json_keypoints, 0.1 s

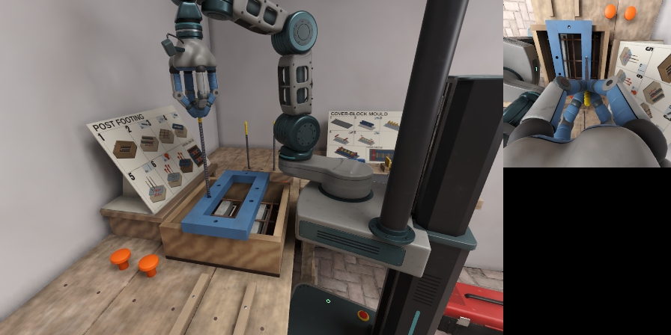R 408 225 393, 0 0 -100, 88 -48 0, 2, tips 0 -9 157, 9 0 157, 0 13 157, -13 0 157. Base. Camera 3 673 470, 46 -81 -37, -87 -48 -3
{"arm": {"points": [408.3, 225.7, 513.1, 398.7, 230.8, 393.1, 418.2, 220.1, 393.1], "thumb": [0.0, -8.5, 156.8], "index": [8.7, 0.0, 157.2], "middle": [0.0, 12.7, 156.7], "ring": [-12.6, 0.0, 156.8]}, "base": [0.0, 0.0, 0.000]}

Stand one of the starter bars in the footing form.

{"arm": {"points": [408.2, 225.7, 507.9, 399.6, 230.4, 387.9, 417.2, 220.8, 387.9], "thumb": [0.0, 23.9, 131.3], "index": [-35.8, 0.0, 113.5], "middle": [-1.0, -32.3, 114.8], "ring": [31.4, -1.0, 115.8]}, "base": [0.1, 0.0, 0.000]}
